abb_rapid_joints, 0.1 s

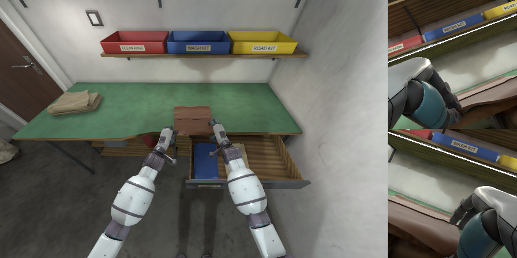R joints 21 11 -12 101 9 -16 13, 749 -114 803, 67 28 -68, 71 0 70, 69, tips 21 13 154, 30 102 154, 6 102 155. L joints 17 17 -16 105 -22 -12 48, 716 121 818, 74 -27 -62, -65 0 -76, 0, tips 21 -48 153, 31 -62 155, 6 -60 153. Torso joints 499. Base. Head 0 49. Camera 182 0 1464, 66 0 -75, 0 -100 0
T_ROB_R: MoveAbsJ [20.9,10.5,-11.6,101.0,9.1,-16.2,13.1], vmax, fine, tool0;
T_ROB_R: g_MoveTo 68.6;
T_ROB_R: Set_thumb [21.2,13.2,153.6];
T_ROB_R: Set_index [29.8,102.1,154.4];
T_ROB_R: Set_middle [5.5,102.3,154.6];
T_ROB_L: MoveAbsJ [17.4,16.7,-16.0,105.1,-22.4,-11.5,47.6], vmax, fine, tool0;
T_ROB_L: g_MoveTo 0.0;
T_ROB_L: Set_thumb [21.5,-47.9,152.9];
T_ROB_L: Set_index [30.7,-61.9,154.7];
T_ROB_L: Set_middle [5.6,-60.3,152.9];
Set_torso [498.6];
Set_base [0.0,0.0,0.0];
Set_head [0.0,48.6];

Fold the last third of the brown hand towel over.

T_ROB_R: MoveAbsJ [20.5,10.5,-11.5,101.8,9.0,-16.7,13.1], vmax, fine, tool0;
T_ROB_R: g_MoveTo 60.8;
T_ROB_R: Set_thumb [21.6,17.5,153.6];
T_ROB_R: Set_index [29.9,97.2,154.4];
T_ROB_R: Set_middle [5.5,97.3,154.6];
T_ROB_L: Set_thumb [25.7,-80.2,138.7];
T_ROB_L: Set_index [27.9,-38.0,143.4];
T_ROB_L: Set_middle [7.1,-52.5,149.0];
Set_base [-0.1,0.0,0.0];
